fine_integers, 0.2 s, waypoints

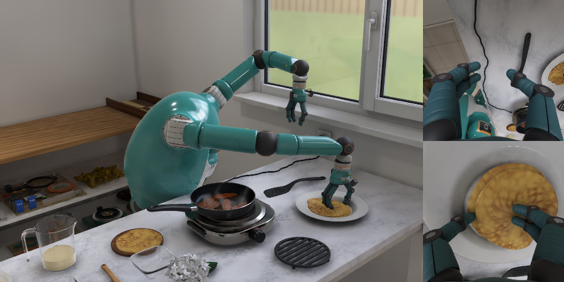R 669 -141 800, -6 -6 -100, -70 -71 8, 61, tips 0 -40 138, 12 39 139, -12 39 139. L 470 225 1020, -5 -5 -100, 66 -75 0, 45, tips 0 32 145, 12 -30 146, -12 -30 146. Base. Camera 677 -1926 1662, -26 91 -32, 97 26 -3
66881,-14143,79973,28319,-11651,-435,6145,0,-3958,13827,1151,3907,13912,-1151,3886,13917,46975,22493,101975,29133,10970,-983,4504,0,3180,14527,1152,-3026,14642,-1151,-3042,14628,0,0,0

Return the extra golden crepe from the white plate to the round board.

66869,-14201,79923,28215,-11607,-515,5576,0,-3765,13631,1152,3610,13663,-1152,3687,13668,46991,22492,101966,29133,10971,-986,4512,0,3147,14531,1152,-3008,14683,-1152,-2977,14623,2,-6,0
